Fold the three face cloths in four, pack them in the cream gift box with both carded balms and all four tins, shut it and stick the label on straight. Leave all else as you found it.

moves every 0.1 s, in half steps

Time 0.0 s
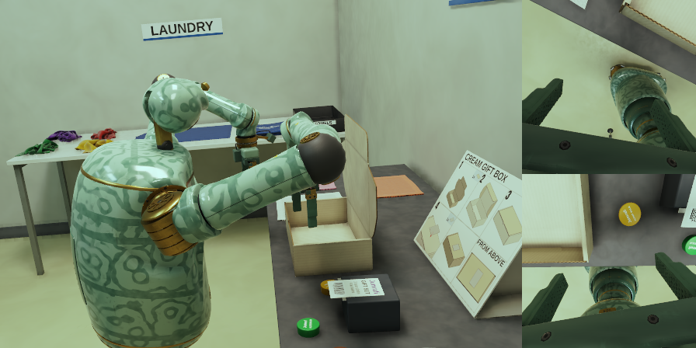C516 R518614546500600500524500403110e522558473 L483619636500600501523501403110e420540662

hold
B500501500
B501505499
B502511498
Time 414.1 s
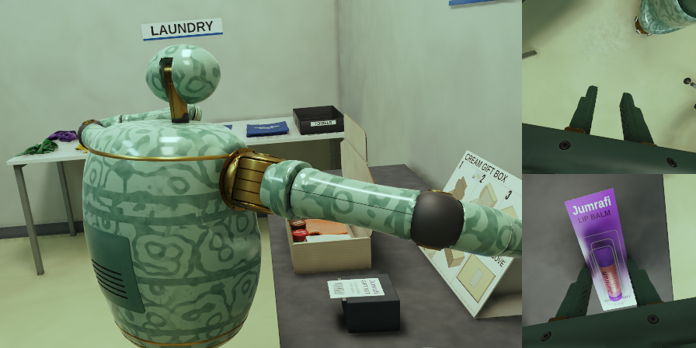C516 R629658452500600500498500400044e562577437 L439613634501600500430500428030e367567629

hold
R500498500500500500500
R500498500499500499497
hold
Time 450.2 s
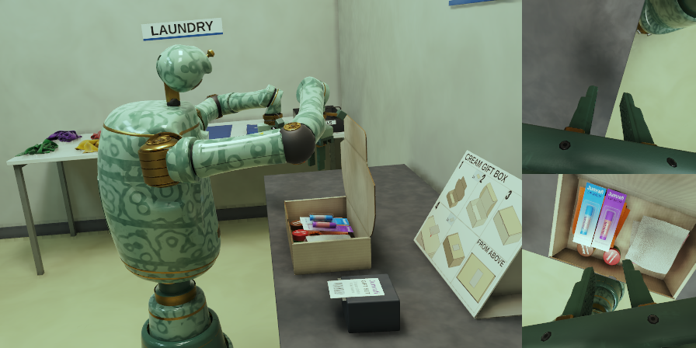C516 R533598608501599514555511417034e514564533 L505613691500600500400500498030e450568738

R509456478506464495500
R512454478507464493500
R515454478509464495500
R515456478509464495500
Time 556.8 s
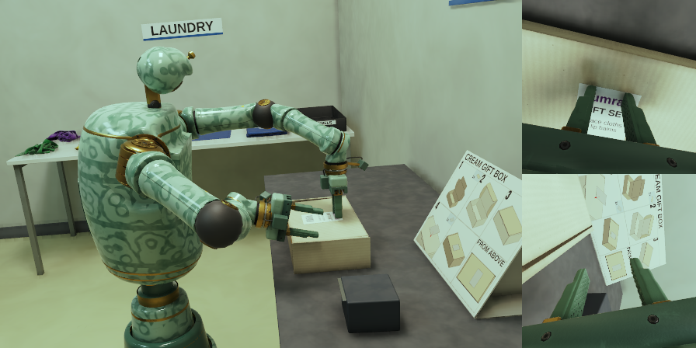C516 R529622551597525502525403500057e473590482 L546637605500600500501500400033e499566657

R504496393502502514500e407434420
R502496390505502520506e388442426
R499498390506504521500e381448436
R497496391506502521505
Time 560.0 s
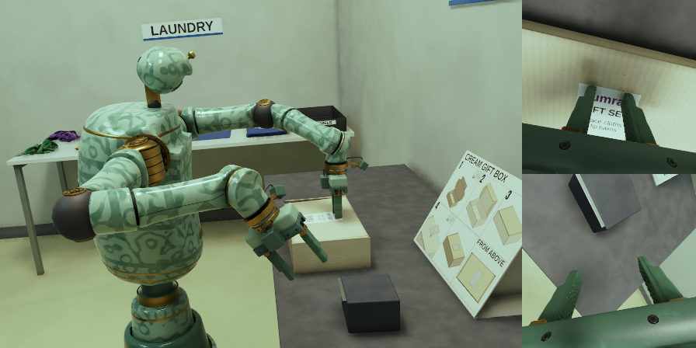C516 R516616481557582501580445476071e414573462 L546637604500600500501500400033e499566657

L487496501
L483496499
L480500499
L479500501
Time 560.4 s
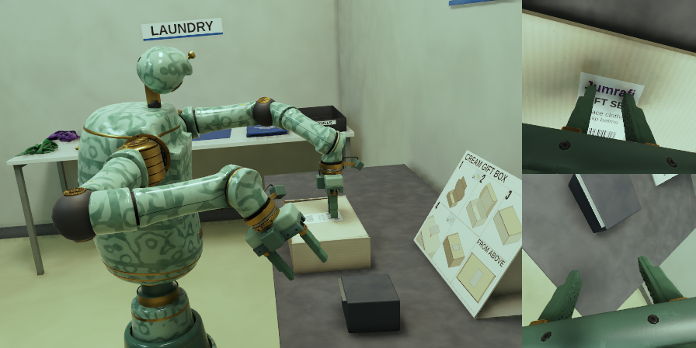C516 R516616481558582501580444476071e414573462 L543637604500600500502500400033e499565659

L482502501
L487504501
L494508500
L497510500
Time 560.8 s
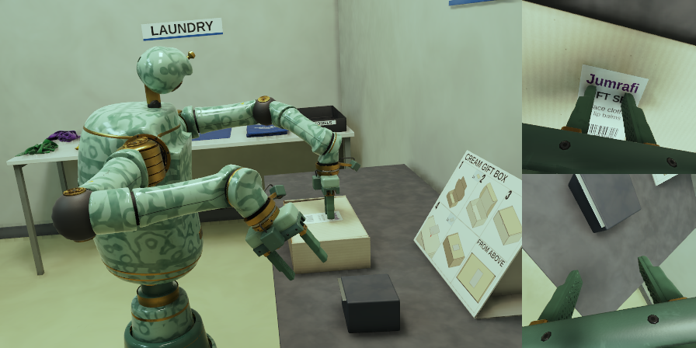C516 R516616481558582501580444476071e414573462 L541637604500600500502500400033e499564661

L497512500
hold
L497512500500500503500
hold
hold
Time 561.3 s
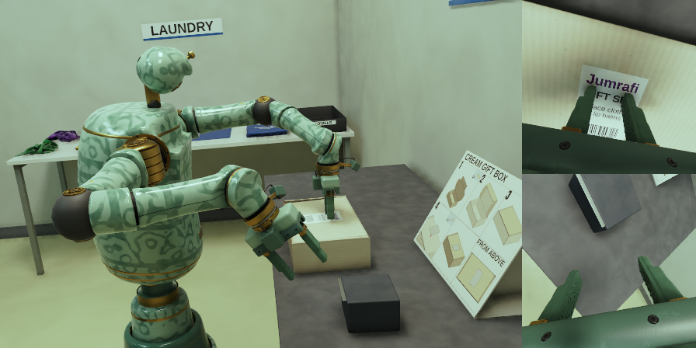C516 R516616481558582501580444476071e414573462 L541638604500600500502500400033e499564660

L494506500
L490502498
L485502498
L480502499
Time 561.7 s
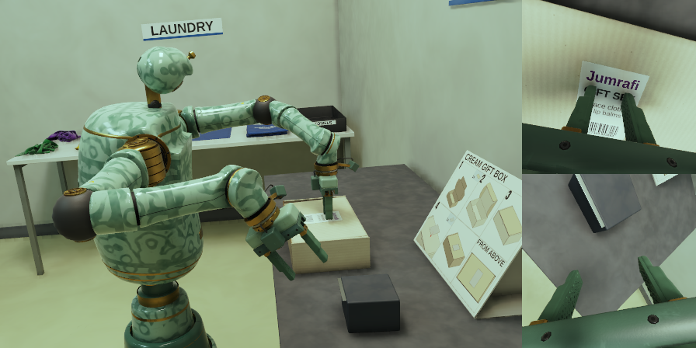C516 R516616481557582501580445476071e414573462 L539637604500600500502500400033e499564661

L479502501
L479504501
L482506501
L483508499
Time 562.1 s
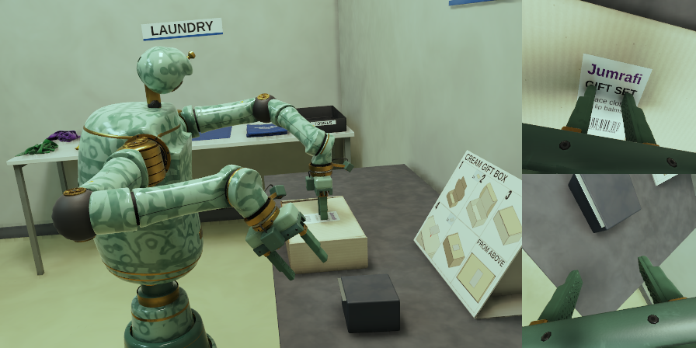C516 R516616481558582501580444476071e414573462 L536638604500600500502500400033e499562663

L489514500
L493518501
hold
hold
L494518500
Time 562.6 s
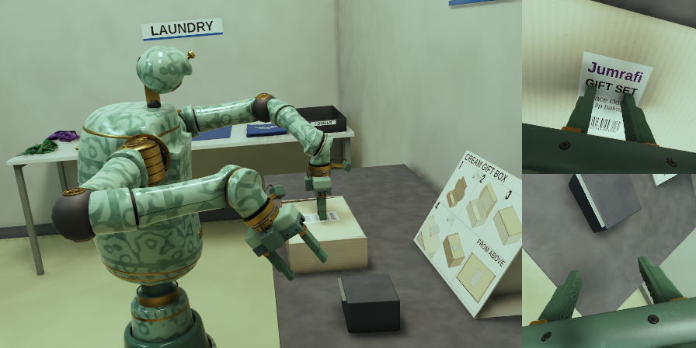C516 R516616481558582501580444476071e414573462 L535638604501600500502500400033e499562663

hold
hold
L490514501497500506500
L487510501
L482510501
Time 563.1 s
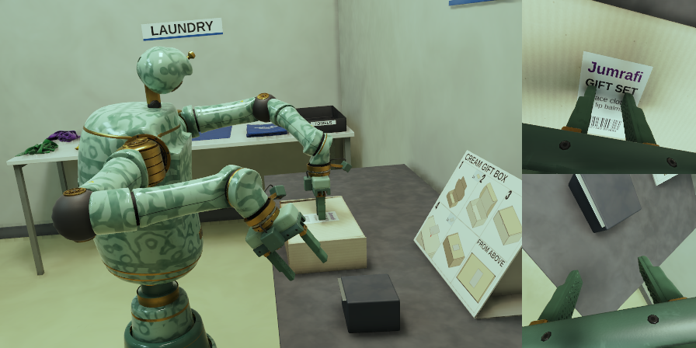C516 R516616481557582501580445476071e414573462 L534638604500600500502500400033e499562664

L479510501498500504500
L476510500
L476512500
L482514501
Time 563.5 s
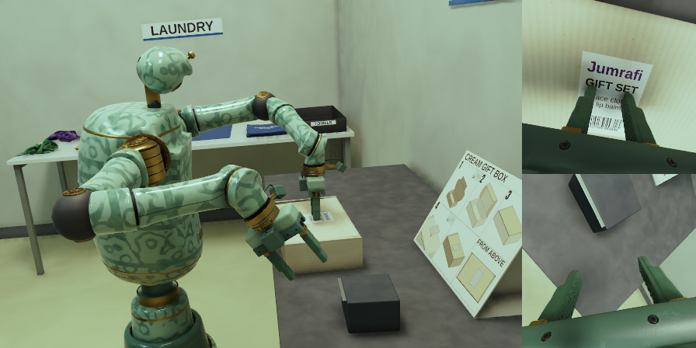C516 R516616481558582501580444476071e414573462 L530638604500600500502500400033e498561665

L483516499
L486522499
L489526500
L492528500
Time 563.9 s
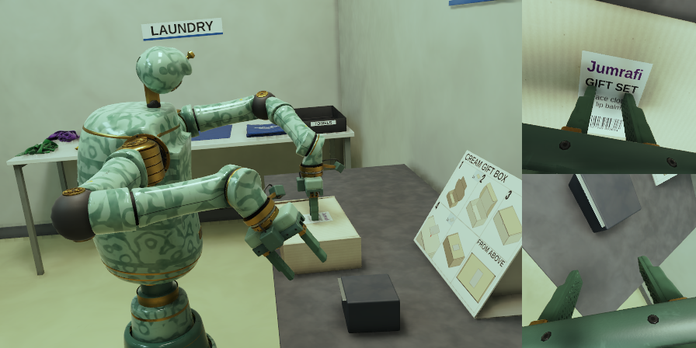C516 R516616481558582501579444476071e414573462 L529638604501600500502500400033e498561666

hold
hold
L487524501498500507500
L482520501
L473520500497500508500
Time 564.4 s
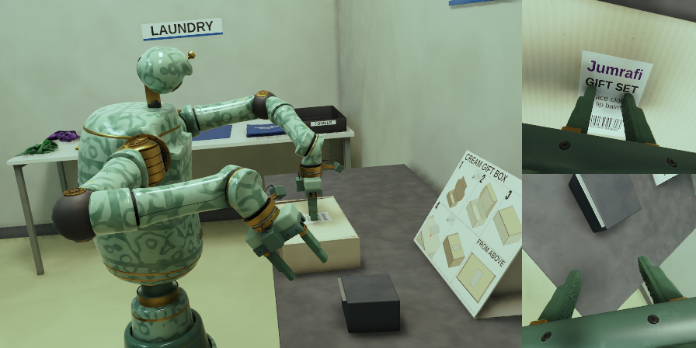C516 R516616481557582501580445476071e414573462 L528638604500600500501500400033e498560666

L470520500
L470522500
L473524500
L480530502
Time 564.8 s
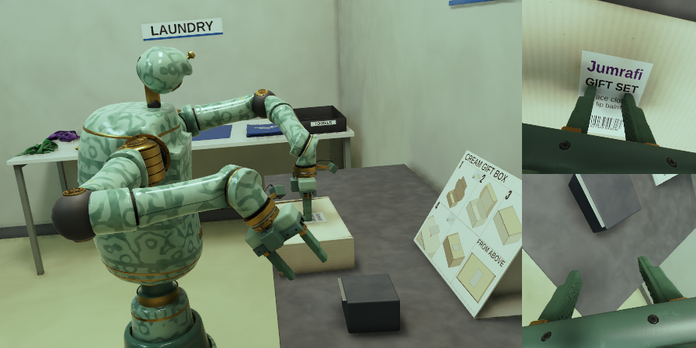C516 R516616481558582501580444476071e414573462 L524638604500600500501500400033e498559667

L486536502
hold
hold
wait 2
L489530502
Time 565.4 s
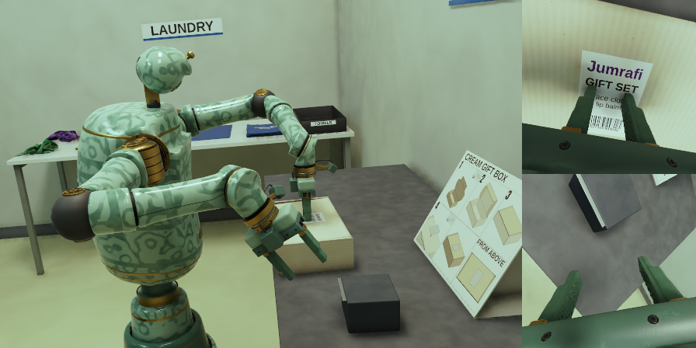C516 R516616481558582501580444476071e414573462 L524638604501600500501500400033e498559667

L489524502
L487516501
L487512501
L490510501
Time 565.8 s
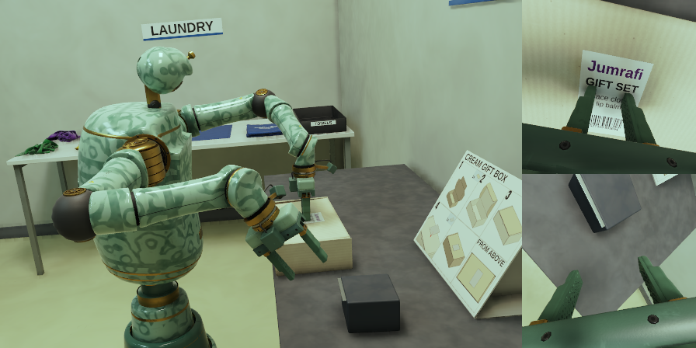C516 R516616481558582501580444476071e414573462 L523638604499600500501500400033e498559668

hold
hold
hold
hold
L501510501
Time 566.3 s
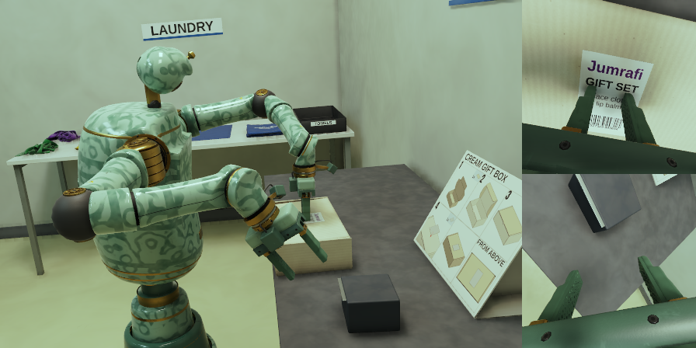C516 R516616481558582501580444476071e414573462 L523638604498600499501499400033e498559668

L510510502500500503500
L520512501
L531512501499502501500
L540512502499504501500
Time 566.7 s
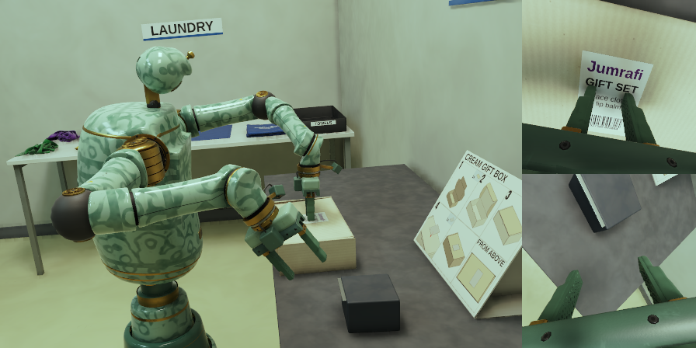C516 R516616481558582501579444476071e414573462 L527638604497600500501500400033e498561666

L542512502
L540512502499504499500
L537512502499504499500
L530512503
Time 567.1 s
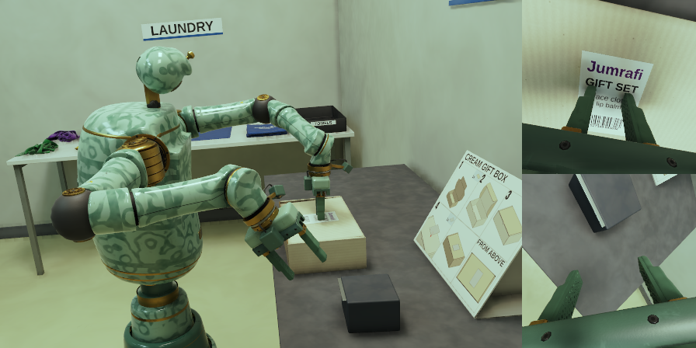C516 R516616481558582501579444476071e414573462 L534638604497600500498500400033e499563663

L523512501499502501500
hold
hold
L504512502499502499500
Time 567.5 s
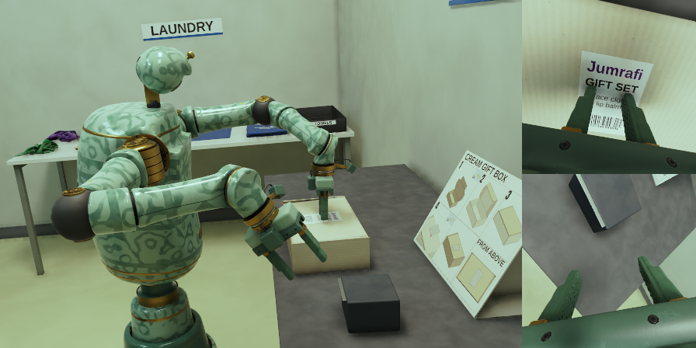C516 R516616481558582501579444476071e414573462 L536638604497600500498500400033e499564662

hold
hold
L504504502
L504496502
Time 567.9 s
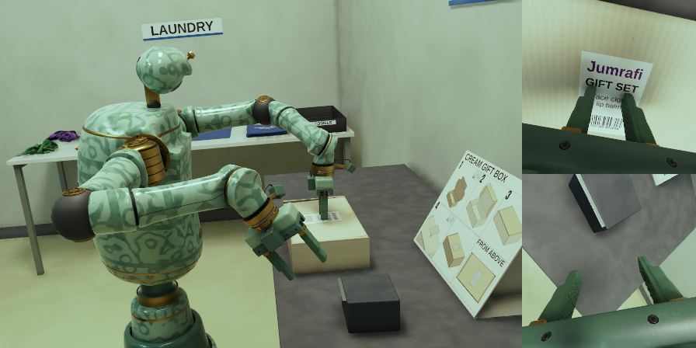C516 R516616481558582501580444476071e414573462 L536638604497600500497500400033e499564662

L504488502
L501484501
L500488500
hold
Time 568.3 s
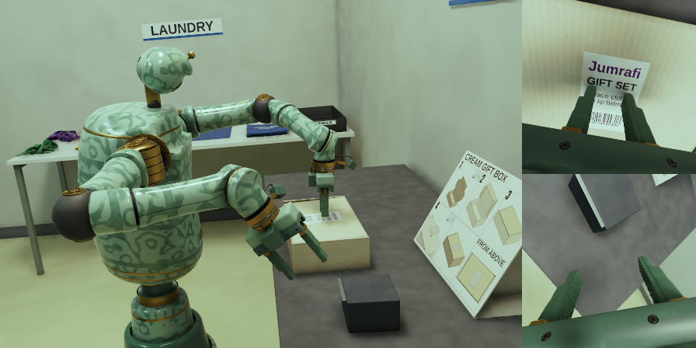C516 R516616481558582501580444476071e414573462 L537635604497600499497499400033e499563663

L500500500
hold
L494500500
L477500499
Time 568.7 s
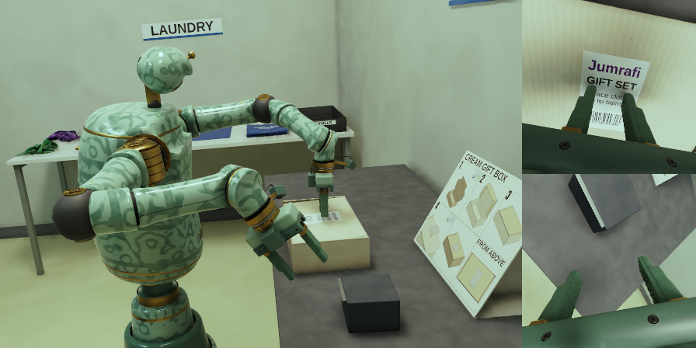C516 R516616481558582501580444476071e414573462 L536635604497600499497499400033e499563663

L462504500
L469508499e498490510
L487512501e500496500
L497514500
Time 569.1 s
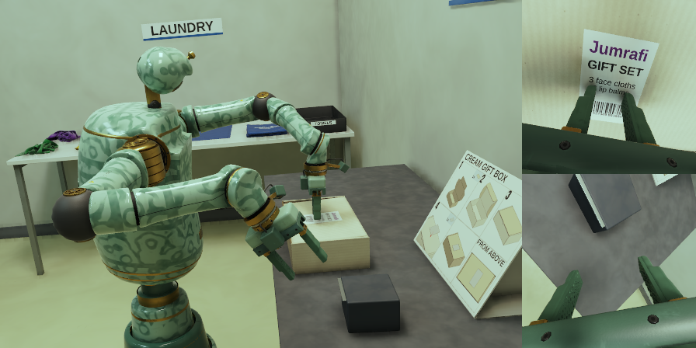C516 R516616481558582501580444476071e414573462 L531637604497600499497499400033e498561665

L500512500
L500508500
hold
hold
L500496500
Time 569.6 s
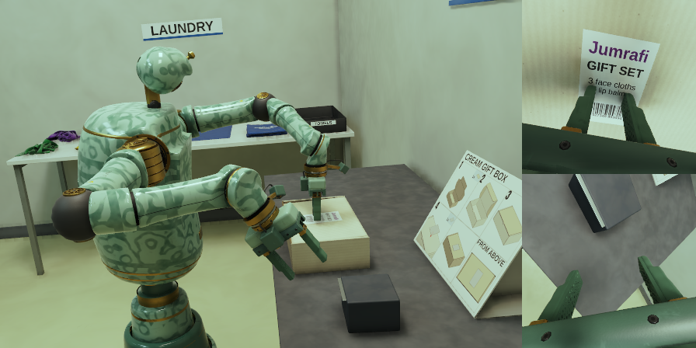C516 R516616481558582501580444476071e414573462 L531638604498600500497500400033e498562664

L500486500
L500484500
hold
hold
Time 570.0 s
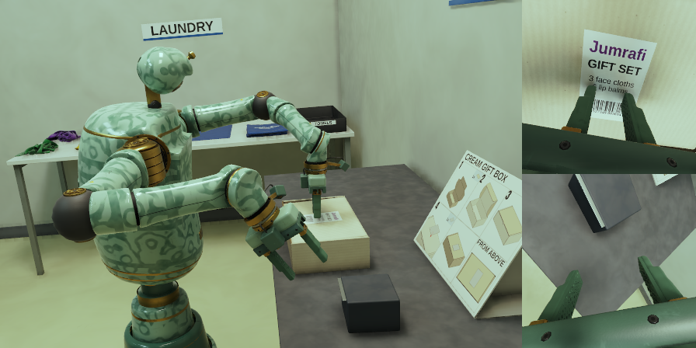C516 R516616481558582501580444476071e414573462 L531636604497600499497499400033e498560665

hold
hold
hold
L482500501
L467500500
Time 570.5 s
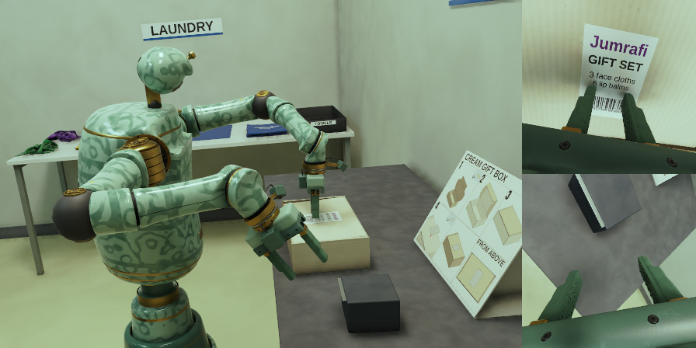C516 R516616481557582501580445476071e414573462 L529636604497600499497499400033e498560665

L473506500
L490512501
L497516500
L500512500
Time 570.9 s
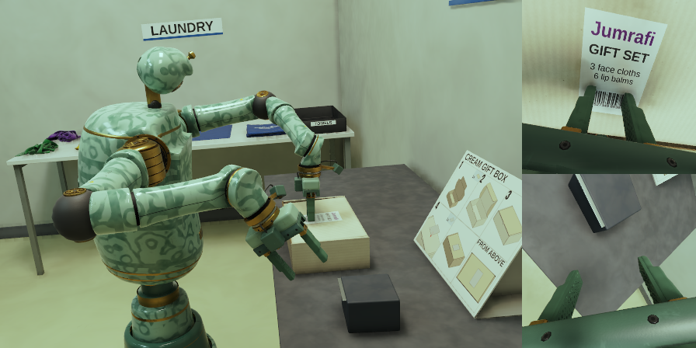C516 R516616481557582501580444476071e414573462 L527638604497600499497499400033e498560666

hold
hold
hold
L499496501
L499484501
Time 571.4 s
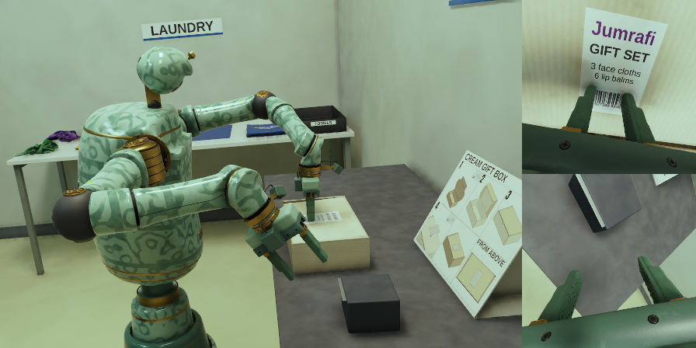C516 R516616481557582501580445476071e414573462 L527637604497600500497500400033e498560666

L500484500
hold
hold
hold
L483498499
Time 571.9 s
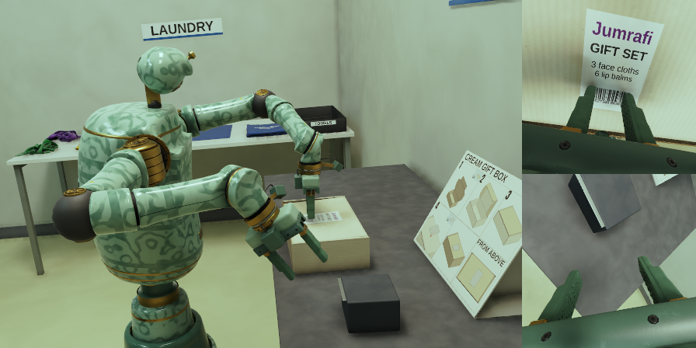C516 R516616481557582501580445476071e414573462 L527636604497600499497499400033e498559666

L470500500
L476506500
L490514501
L500516500
